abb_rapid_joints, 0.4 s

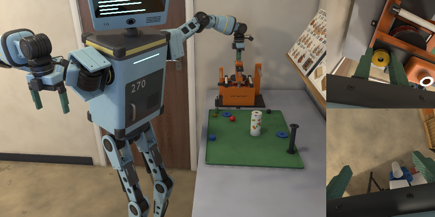R joints 71 138 -40 128 -54 98 -102, 126 -498 1234, 0 1 -100, 97 26 1, 110. L joints 18 108 -55 48 137 -72 159, 154 844 1049, 0 0 -100, 63 -78 0, 29. Torso joints 506. Base. Camera 1004 -939 1627, -59 68 -43, 77 63 -7
T_ROB_R: MoveAbsJ [71.1,137.6,-39.6,128.4,-54.4,97.7,-101.9], vmax, fine, tool0;
T_ROB_R: g_MoveTo 110.0;
T_ROB_L: MoveAbsJ [17.5,108.4,-54.5,48.2,137.2,-72.1,158.9], vmax, fine, tool0;
T_ROB_L: g_MoveTo 28.6;
Set_torso [506.1];
Set_base [0.0,0.0,0.0];

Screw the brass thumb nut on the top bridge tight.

T_ROB_L: MoveAbsJ [21.7,107.4,-54.7,48.2,133.0,-73.4,136.8], vmax, fine, tool0;
T_ROB_L: g_MoveTo 16.9;
Set_base [0.1,-0.1,0.0];
